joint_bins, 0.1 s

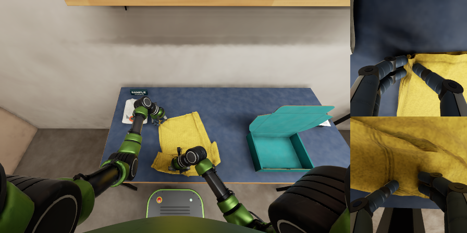R joints -31 -20 112 37 -77 110, 286 -23 19, 0 0 -100, 13 -99 0, 30, tips 0 -25 145, 12 23 147, -12 23 147. L joints -5 19 70 39 -79 100, 589 107 18, 0 0 -100, 17 -99 0, 8, tips 0 15 145, 12 -10 147, -12 -10 147. Torso joints 689. Base. Head 0 58. Camera 101 0 880, 53 0 -85, 0 -100 0

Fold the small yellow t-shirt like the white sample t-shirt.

128 128 128 128 128 128 62 128 128 128 128 128 128 128 128 128 128 128 128 128 128 128 0 128 127 128 128 129 128 128 129 128 128 128 128 128 128 128
